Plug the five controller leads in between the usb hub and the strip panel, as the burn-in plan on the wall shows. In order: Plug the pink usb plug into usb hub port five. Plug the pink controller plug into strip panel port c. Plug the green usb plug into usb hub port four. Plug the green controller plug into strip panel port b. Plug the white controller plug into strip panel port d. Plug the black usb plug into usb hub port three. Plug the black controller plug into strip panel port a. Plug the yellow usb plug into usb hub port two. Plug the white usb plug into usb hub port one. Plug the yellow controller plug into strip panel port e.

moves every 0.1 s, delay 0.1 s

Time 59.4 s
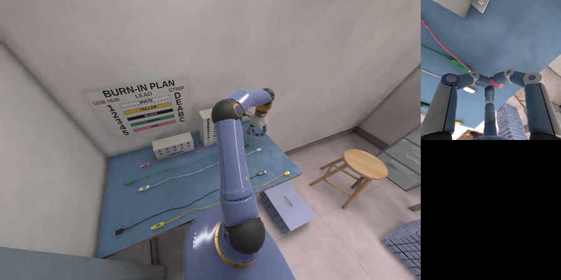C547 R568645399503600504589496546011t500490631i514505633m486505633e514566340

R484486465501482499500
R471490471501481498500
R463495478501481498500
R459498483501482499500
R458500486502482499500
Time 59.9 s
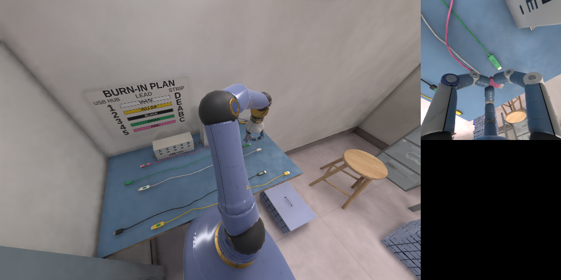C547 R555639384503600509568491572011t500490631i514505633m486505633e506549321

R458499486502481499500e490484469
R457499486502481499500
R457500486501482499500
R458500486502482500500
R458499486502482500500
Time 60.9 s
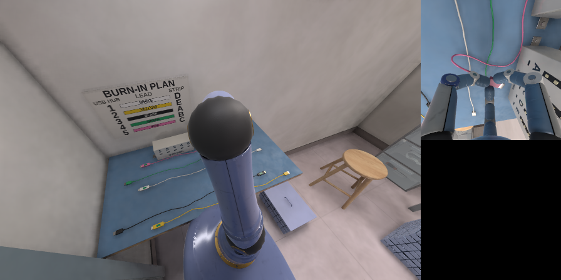C547 R510640370499598519507481598011t500490630i514505633m486505633e505535290

R459499486502482499500
R459500486502482499500
R458501488502482500500
R461504494502484500500
R465508500501487500500
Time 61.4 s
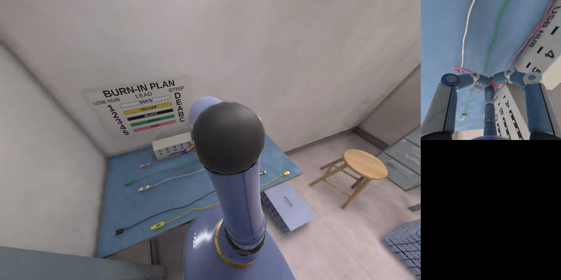C547 R487640363494597522475478594011t500490630i514505633m486505633e507534284

R474512508501492500500
R483514513i490497495
R491512513
R495509510
R498505506t500502499m509498495
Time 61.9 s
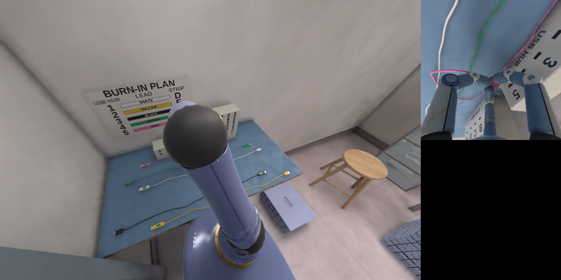C547 R476646368492597522465477591010t500490631i514505634m486505633e495538289

hold
hold
hold
hold
hold
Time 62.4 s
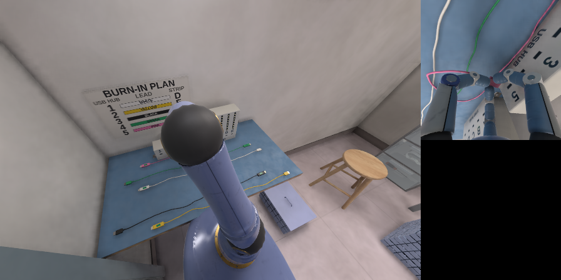C547 R476647369492597522466476591010t500490631i514505634m486505633e494539290

hold
hold
hold
hold
Rm509498495
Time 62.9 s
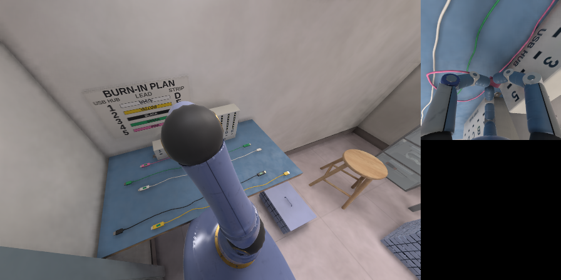C547 R476647369492597522466476591010t500490631i514505634m487505633e494539290

hold
R499501502500500502500
R497503506499500504500
R497503509499500504500
R497502509500500503500
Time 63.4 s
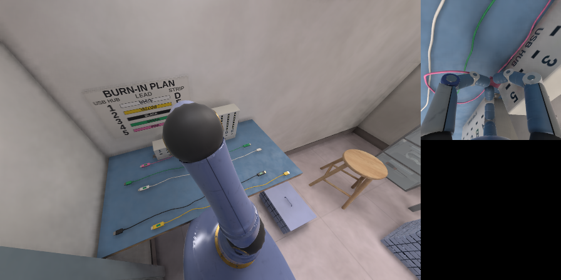C547 R475648371489597521466476591010t500490631i514505634m487505633e494539292

R497500506
R498500505
R499500503502500501500
R500499502505500502500
hold
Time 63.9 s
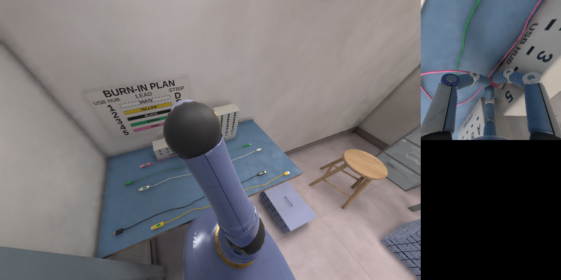C547 R474648374486596525467472590010t500490631i514505634m487505633e494540294

R499498501502500501500
R499497502501499500500t500502499
R499497502
R499497503
R499497503
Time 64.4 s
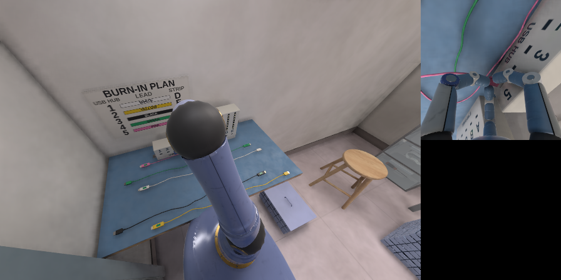C547 R474647374485595526467470589010t500489631i514504634m486504633e495539294

R499497502500499500500
R499498502
hold
hold
hold
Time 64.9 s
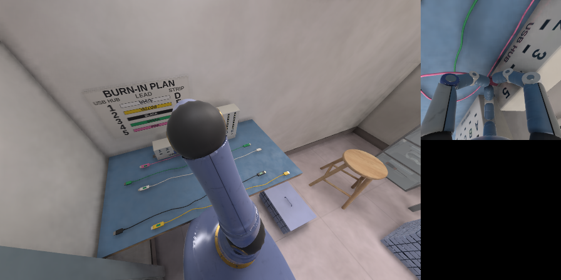C547 R474647375485595526466470589010t500489631i514504634m486504633e495539294

hold
hold
hold
hold
hold
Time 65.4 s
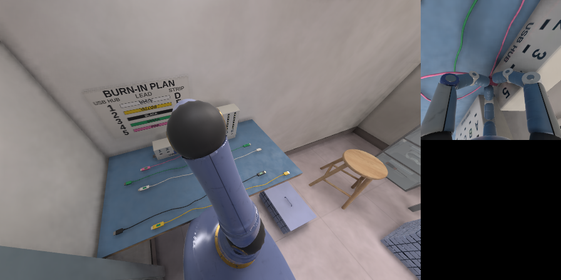C547 R474647375485595526466470589011t500489631i514504634m486504633e495539294

hold
hold
hold
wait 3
R498499502502500501500
R498499503504500501500
